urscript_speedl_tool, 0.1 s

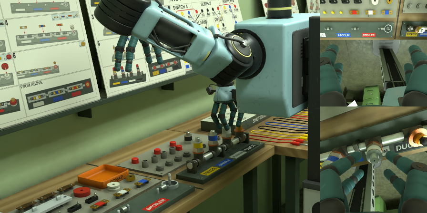R 206 484 1741, 5 100 -6, 78 0 62, 38, tips 18 -27 132, 19 28 131, -19 27 131, -19 -26 131. L -67 209 1403, 0 100 0, 60 0 80, 112, tips 19 66 131, 19 -66 131, -19 -66 131, -19 66 131. Base. Camera 597, -1 23 97, 100 5 0

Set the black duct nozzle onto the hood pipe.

speedl(in_tool([0.072, 0.039, -0.055, 0.01, 0.07, -1.61]), a=5) # right
rq_move(168) # right
set_thumb([0.000, 0.000, 0.000]) # right
set_index([0.000, 0.000, 0.000]) # right
set_middle([0.000, 0.000, 0.000]) # right
set_ring([0.000, 0.000, 0.000]) # right
speedl(in_tool([0.000, 0.000, 0.000, 0.00, 0.00, 0.00]), a=5) # left
rq_move(0) # left
set_thumb([0.000, 0.000, 0.000]) # left
set_index([0.000, 0.000, 0.000]) # left
set_middle([0.000, 0.000, 0.000]) # left
set_ring([0.000, 0.000, 0.000]) # left
set_base([0.000, 0.000, 0.00])
